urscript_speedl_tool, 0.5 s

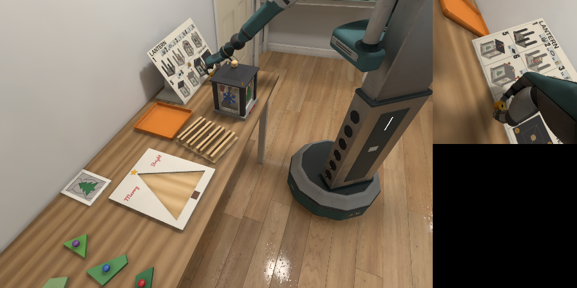R -92 710 1168, -18 95 25, -98 -18 -4, 12, tips 15 26 124, 15 63 125, 6 44 64. Base. Camera 1567, -7 74 67, 100 9 0

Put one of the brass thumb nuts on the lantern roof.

speedl(in_tool([-0.012, -0.033, -0.103, 0.00, 0.00, 0.00]), a=5)
rq_move(255)
set_thumb([0.000, 0.000, 0.000])
set_index([0.001, 0.002, 0.001])
set_middle([0.000, 0.000, 0.002])
set_base([0.000, 0.000, 0.000])
